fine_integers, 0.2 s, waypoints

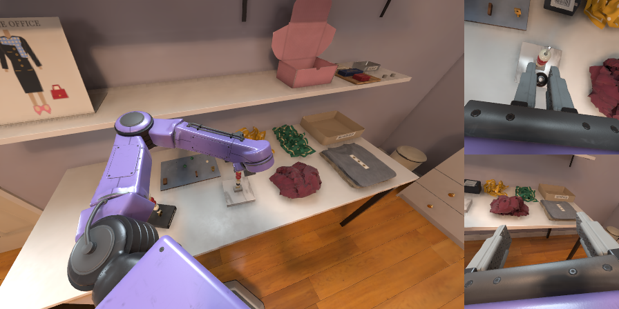R 317 -461 1159, 84 53 -12, 53 -76 38, 94. L 472 240 1076, 36 43 -83, 76 -65 0, 19. Head 34 45. Camera 118 44 1543, 59 40 -71, 56 -83 0
31692,-46061,115884,-20172,-10461,-20059,9400,47224,23972,107605,-25335,-11620,-7756,1888,5928,7851

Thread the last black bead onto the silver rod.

31659,-45995,115928,-20155,-10483,-20054,9400,47805,23678,107705,-25484,-11451,-7823,0,5921,7852
